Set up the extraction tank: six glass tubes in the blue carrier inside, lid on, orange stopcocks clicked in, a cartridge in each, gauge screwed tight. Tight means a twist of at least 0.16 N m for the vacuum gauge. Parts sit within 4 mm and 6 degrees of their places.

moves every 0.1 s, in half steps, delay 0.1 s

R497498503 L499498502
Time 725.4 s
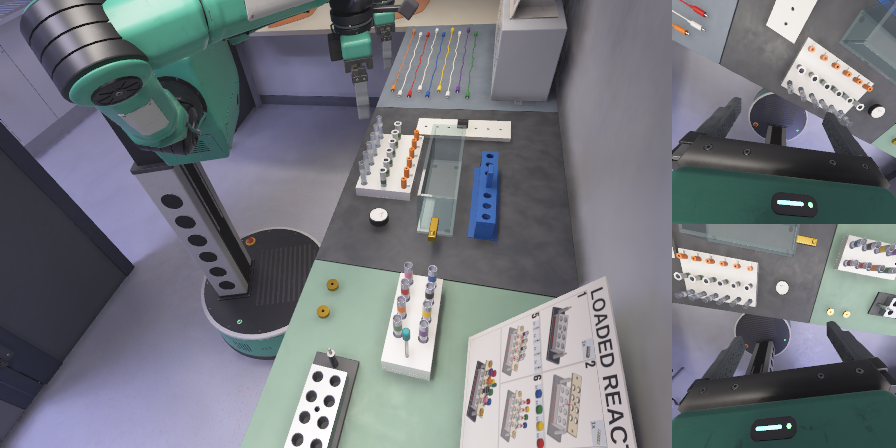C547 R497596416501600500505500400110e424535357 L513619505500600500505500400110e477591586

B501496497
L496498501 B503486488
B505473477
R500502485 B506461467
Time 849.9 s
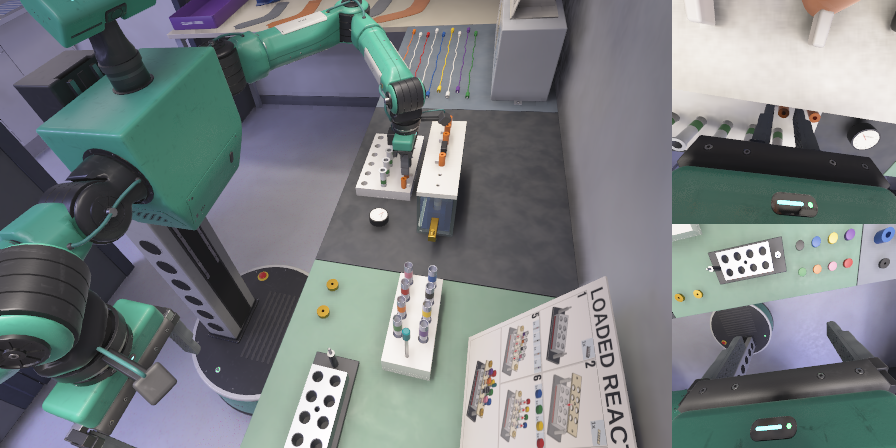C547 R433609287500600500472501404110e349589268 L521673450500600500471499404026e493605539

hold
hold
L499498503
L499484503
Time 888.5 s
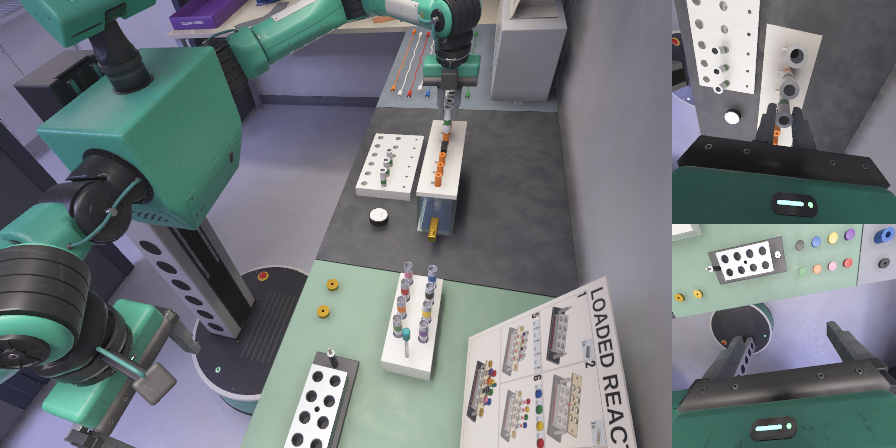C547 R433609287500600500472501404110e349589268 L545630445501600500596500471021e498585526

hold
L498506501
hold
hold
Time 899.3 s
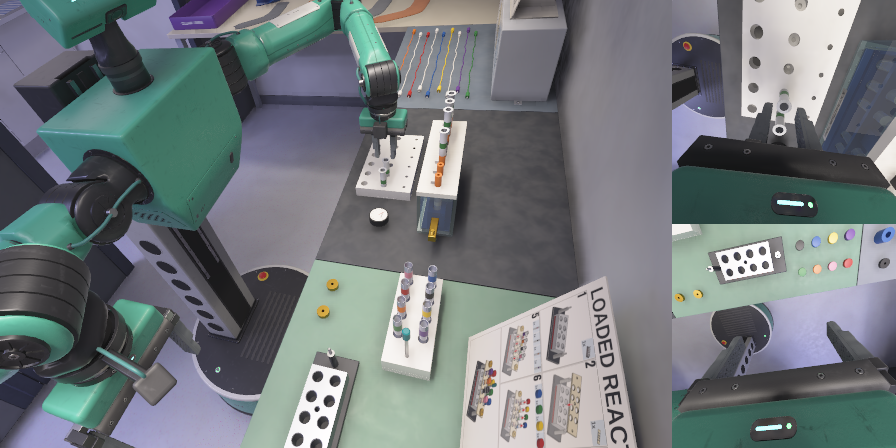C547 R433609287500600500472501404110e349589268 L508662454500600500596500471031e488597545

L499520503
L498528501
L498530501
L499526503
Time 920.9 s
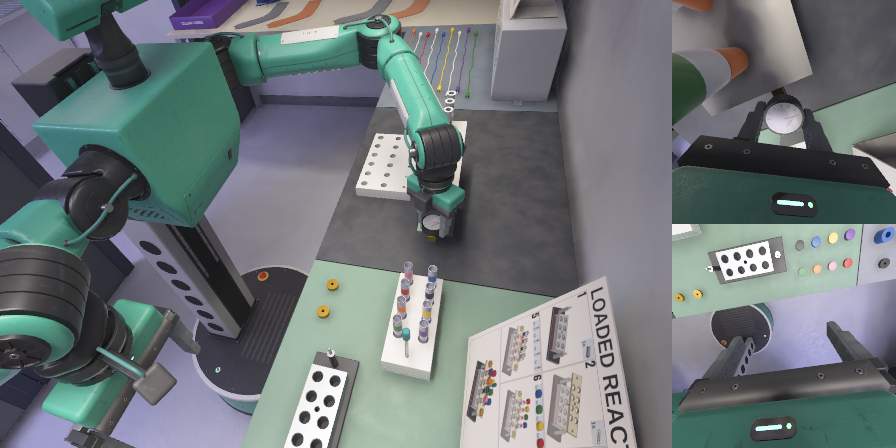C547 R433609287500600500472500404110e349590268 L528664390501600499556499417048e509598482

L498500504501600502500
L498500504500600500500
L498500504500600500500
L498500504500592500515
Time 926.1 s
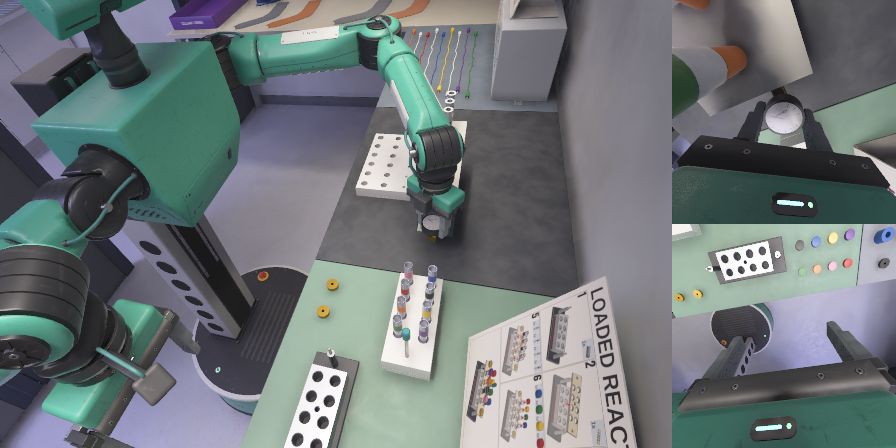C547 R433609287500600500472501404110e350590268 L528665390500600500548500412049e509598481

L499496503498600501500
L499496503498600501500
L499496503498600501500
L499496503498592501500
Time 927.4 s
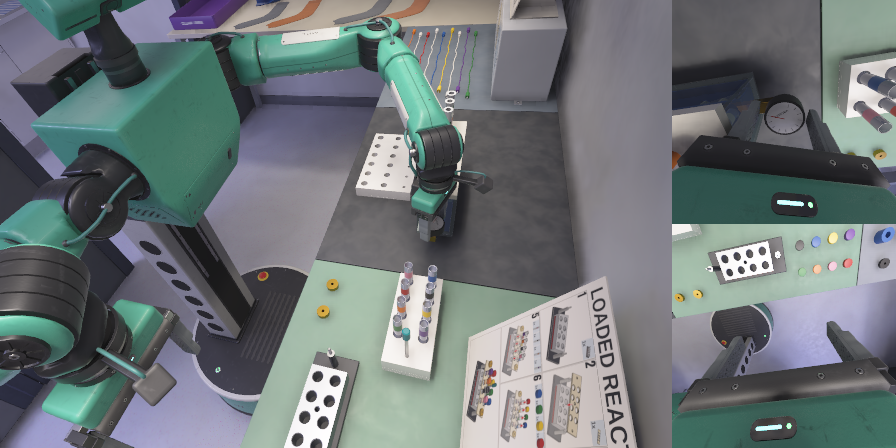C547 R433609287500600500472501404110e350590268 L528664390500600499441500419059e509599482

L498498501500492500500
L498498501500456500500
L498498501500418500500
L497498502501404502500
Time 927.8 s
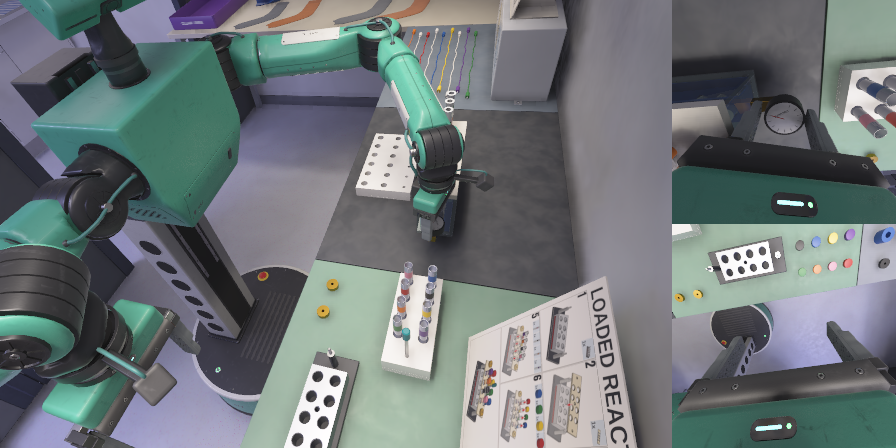C547 R433609287500600500472501404110e350590268 L528664390500600499462499408058e509599482

L498498504500402500500
L499500503500400500500
L499498503500400500500
L498498501500400500500
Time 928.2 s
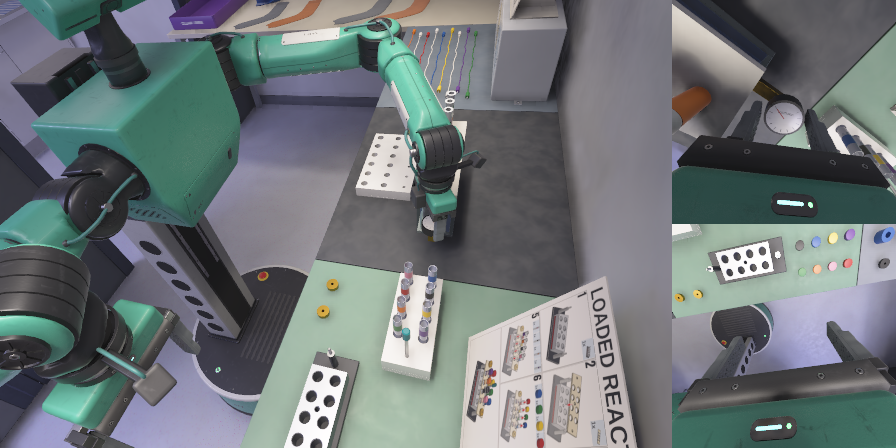C547 R433609287500600500472501404110e350590268 L528665390500600500536500407058e509600482

L497498502500400500500
L498498504500400500500e501494497
L499498503500400500500
L499498503500400500500
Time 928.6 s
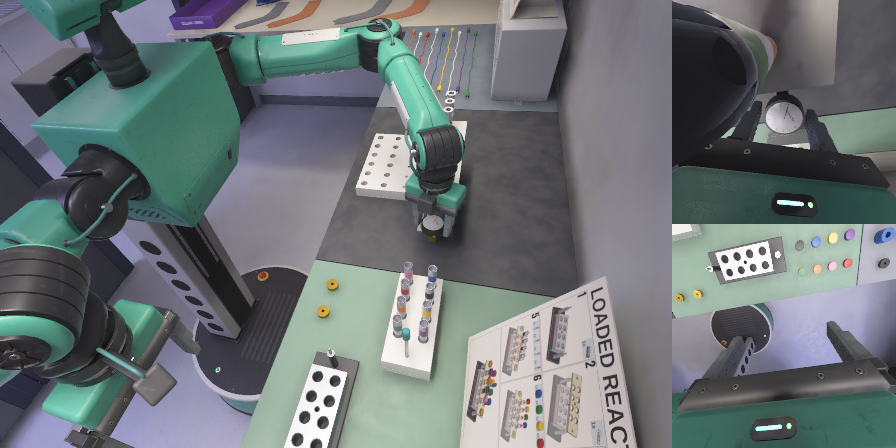C547 R433609287500600500472501404110e349590268 L528665390500600500587500450058e509599482

L498498501500400500500
L499498503500400500500
L499498503500400500500
L499498503500400500500
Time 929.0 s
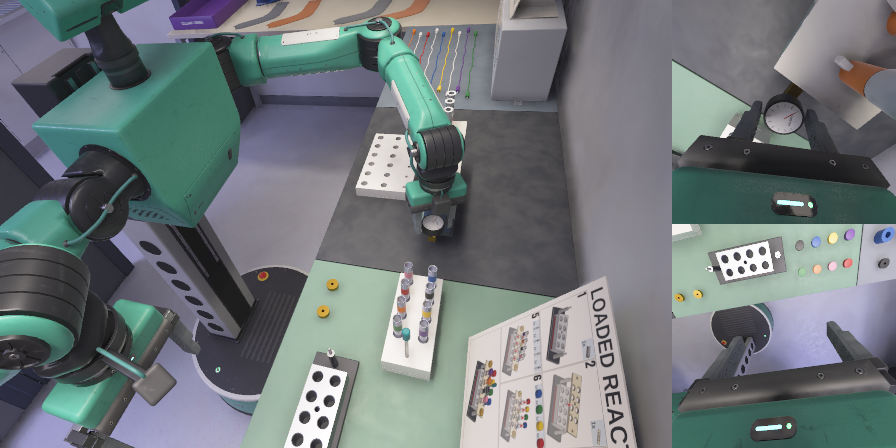C547 R433609287500600500472501404110e349590268 L528664390499600500594501534058e509599482

L497498502500400500500
L497498502500402500500
L499498503502402499500
L499498503502400499500
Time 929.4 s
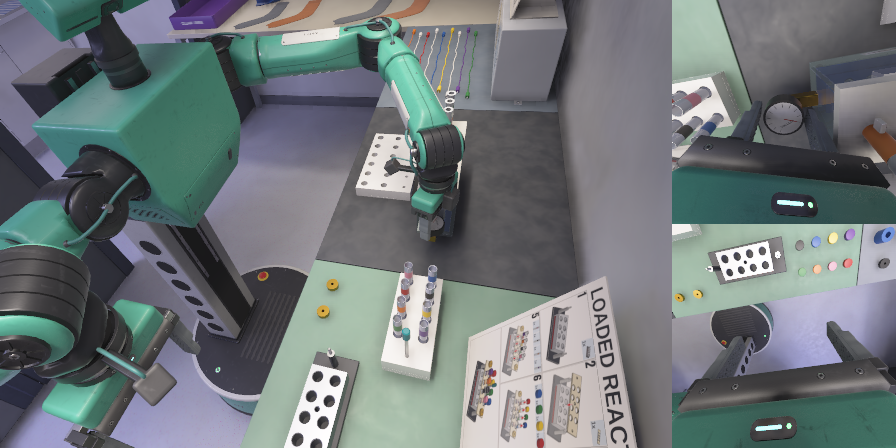C547 R433609287500600500472501404110e349590268 L528664390499600499552501585058e509599482

L498498501500406500500
L498498501500442500500
hold
hold
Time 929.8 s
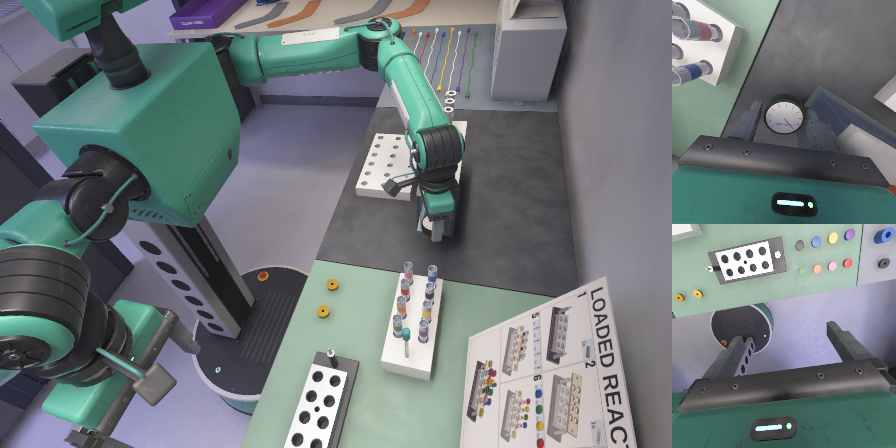C547 R433609287500600500472501404110e349590268 L528664390500600499492500600058e509599482

L498498504500500500460
L498498504500500500460
L499498503500502500460
L499498503500502500490
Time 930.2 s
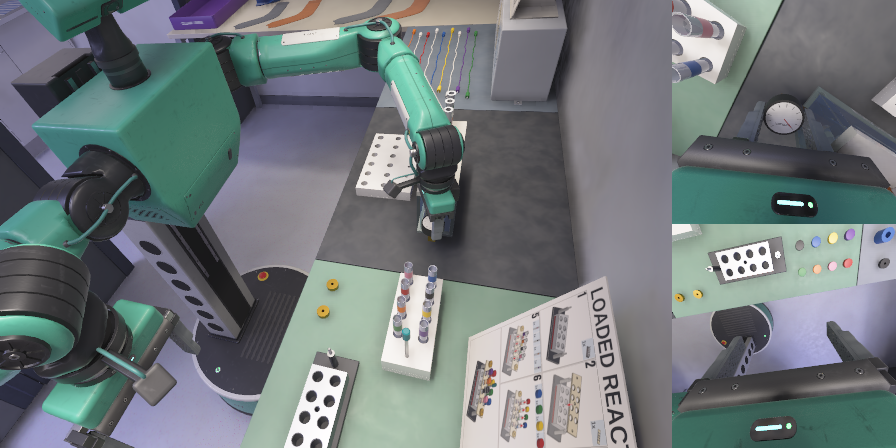C547 R433609287500600500472501404110e349590268 L528664390500600500490500600049e509599482

L499498503500506500490
L499498503500542500490
L499498503498580501500
L499498503498596501500e501496497
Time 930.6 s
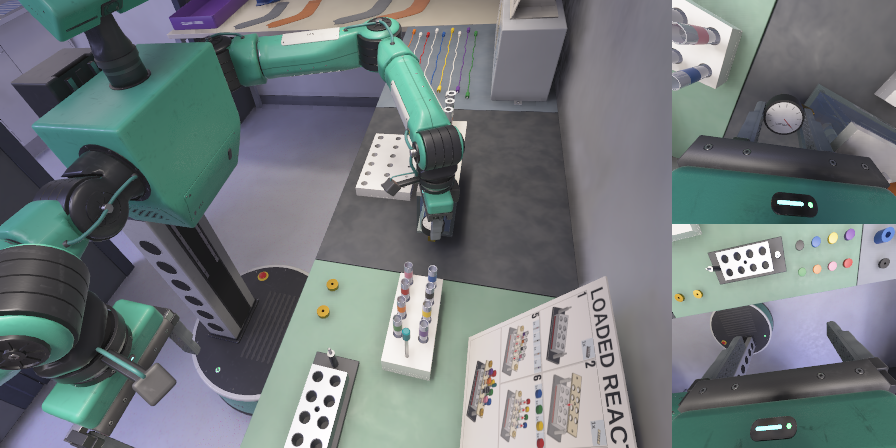C547 R433609287500600500472501404110e349590268 L528664390500600500514500599049e509599482

L499498503497600499500
L499498503497600499500
L499498503498600501500
L499498503498600501500
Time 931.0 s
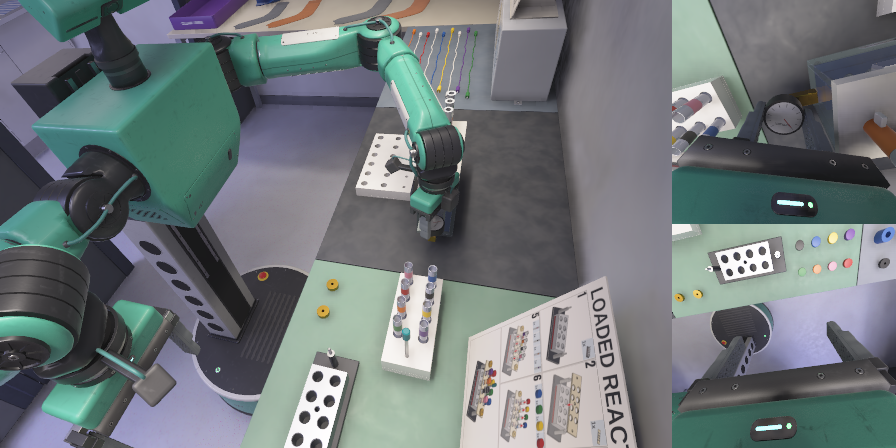C547 R433609287500600501472501404110e349590268 L528665390500600500572500569049e509599482

L499498503498600501500
L499498503498600501500
L499498503498600501500
L499498503498600501500
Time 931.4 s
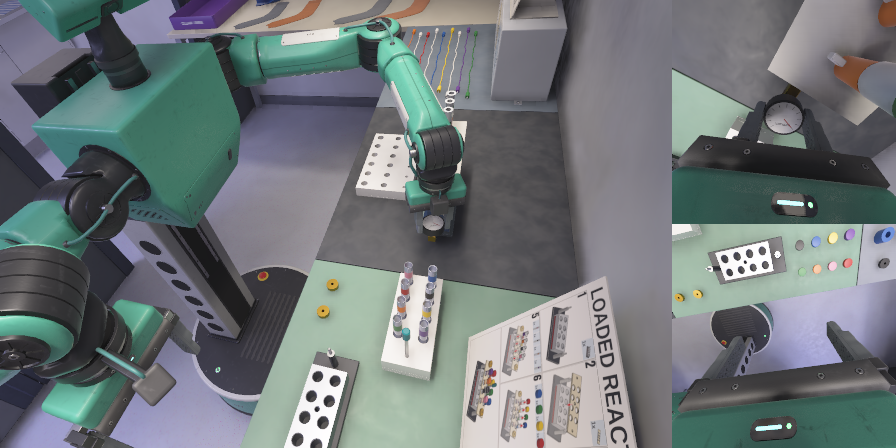C547 R433609287500600500472501404110e349590268 L528665390500600500600500499049e509599482

L499498503498600501500
L499498503498600501500
L499498503498600501500e501494497
L499498503498600501500
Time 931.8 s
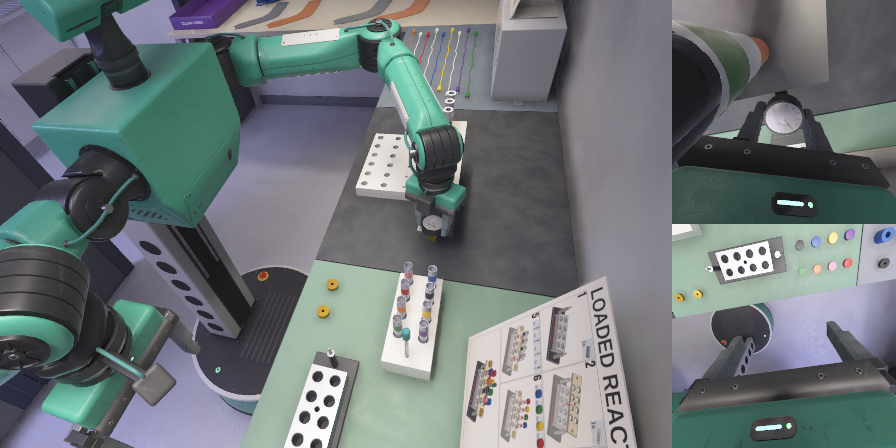C547 R433609287500600500472501404110e349590268 L528665390500600500571500429049e509600482

L499498503498600501500
L499498503498600501500
L499496503498600501500
L499496503500600500500
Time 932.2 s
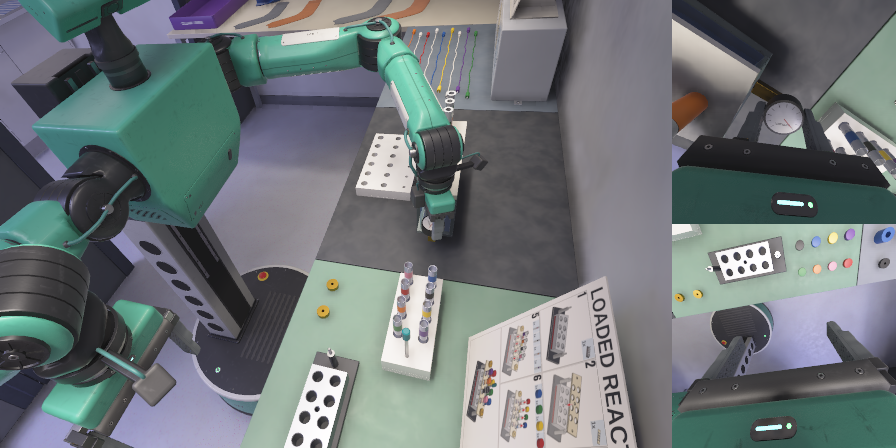C547 R433609287500600500472501404110e349589268 L528665390500600499492499400049e509599482

L499496503500592500500
L499496503500556500500
L499496503500520500500
hold
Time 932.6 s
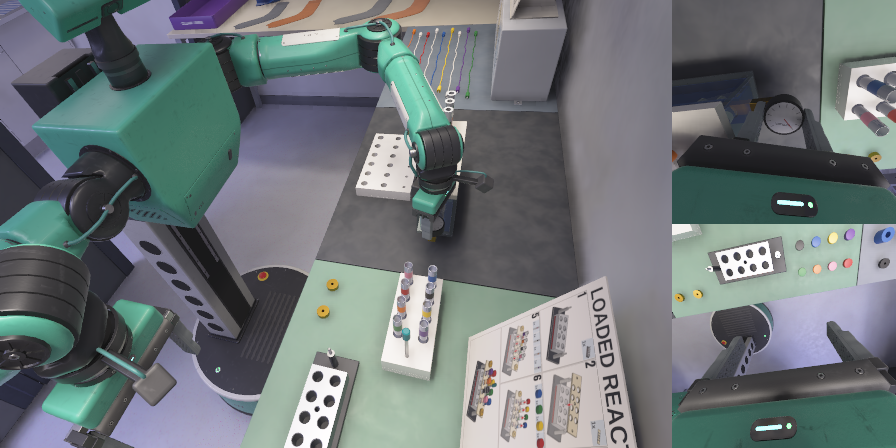C547 R433609287500600500472501404110e349590268 L528665390500600499443500418049e509600482

hold
L499496503500498500514
L499496503500498500509
hold
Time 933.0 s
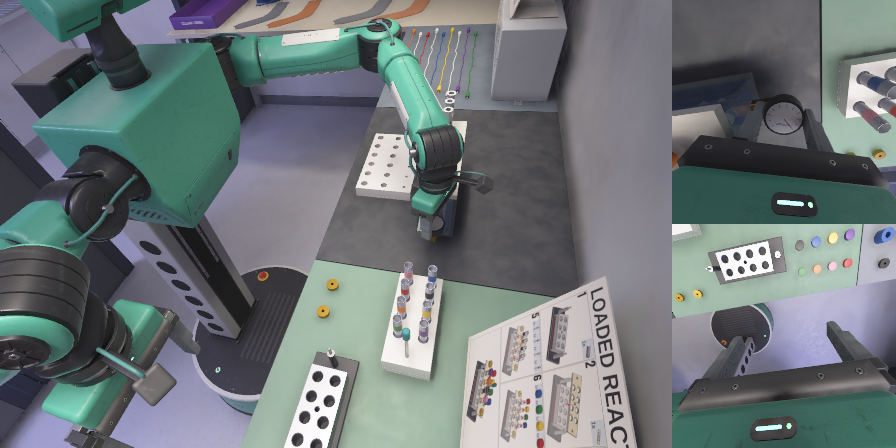C547 R433609287500600500472501404110e349590268 L528665390500600499441500419061e509600482

hold
L497498502500494500500
L497498502500458500500
L498500504500418500500
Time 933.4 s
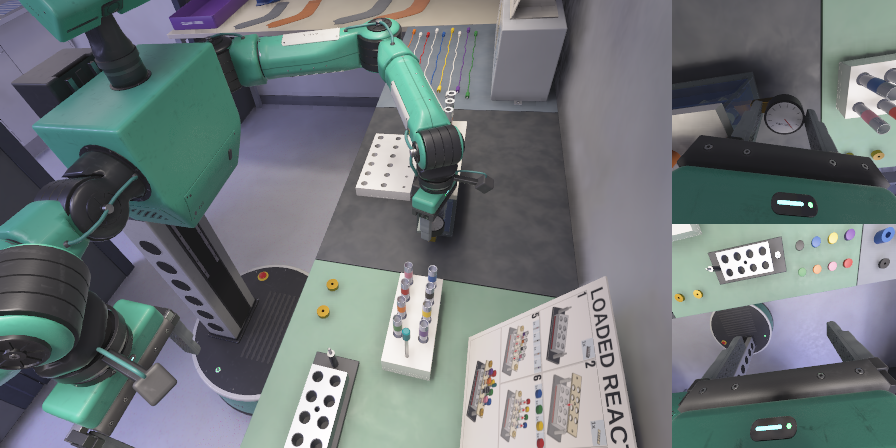C547 R433609287500600500472501404110e349590268 L528664390500600500443500418058e509600482

L499500503500402500500
L498498501498402501500
L497498502498402501500
L498498504500400500500e501492497
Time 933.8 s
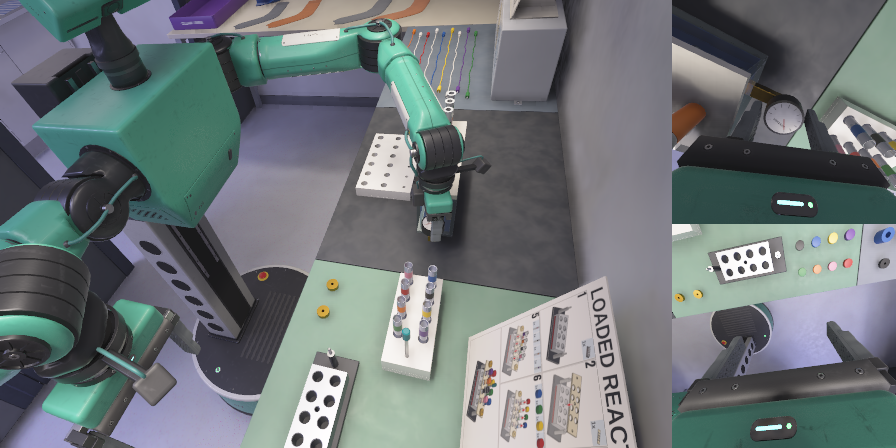C547 R433609287500600500472501404110e349590268 L528665390500600499508499400058e509600482

L499498503500400500500
L498496501500400500500
L498498501500400500500
L499498503500400500500
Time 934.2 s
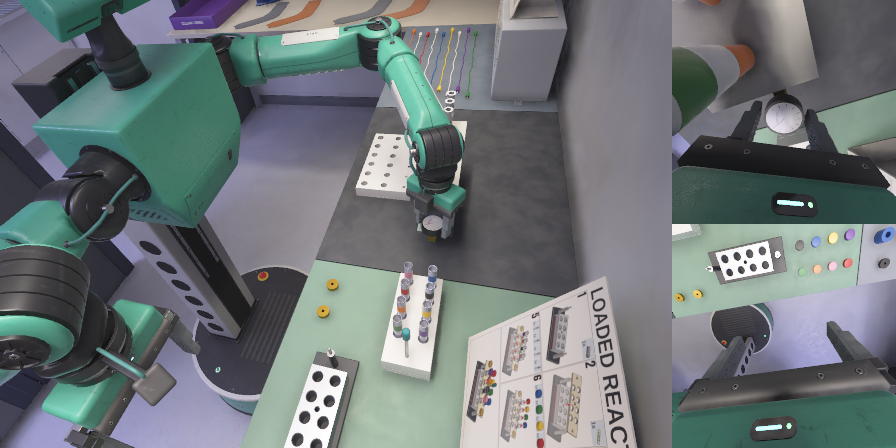C547 R433609287500600500472501404110e349590268 L528664390500600499576500435058e509599482

L499498503500400500500
L499498503500400500500
L497498502500400500500
L497498502500400500500
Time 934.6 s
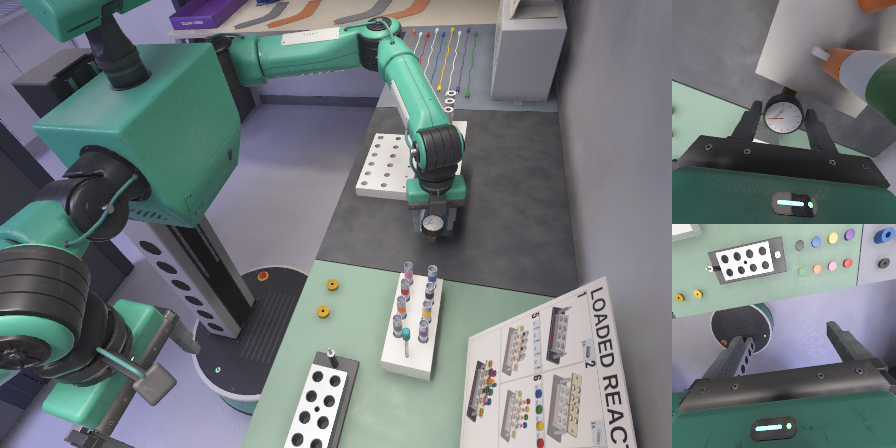C547 R433609287500600500472501404110e349590268 L528664390500600500600500506058e509599482

L499498503500400500500
L499500503500402500500
L499500503500402500500
L499498503500400500500
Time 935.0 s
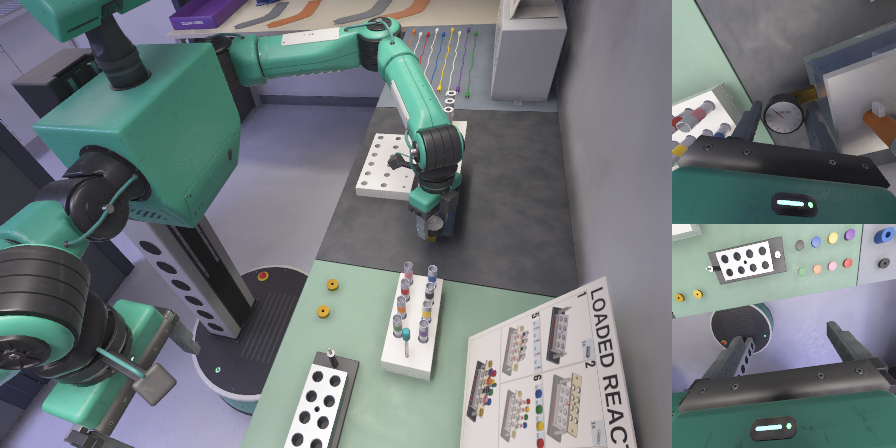C547 R433609287500600500472501404110e349590268 L528665390500600499560501580058e509599482

L499496503500400500500
L497498502500408500500
L497498502500442500500
hold
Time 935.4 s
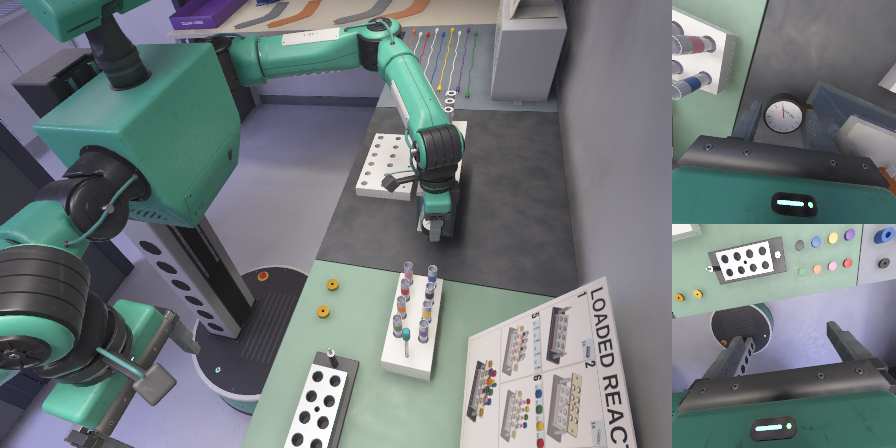C547 R433609287500600500472501404110e349590268 L528664390500600499499501600058e509599482

hold
L499498503500500500460
L499498503500500500460
L499498503500500500460
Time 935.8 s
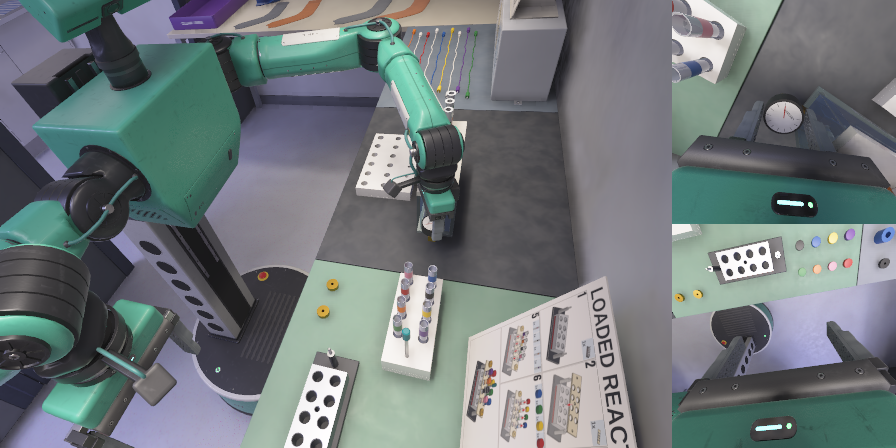C547 R433609287500600500472501404110e349590268 L528664390500600499490501600049e509599482

L499498503500500500490
L499498503500508500490
L499498503500544500490e499494496
L499498503500580500500
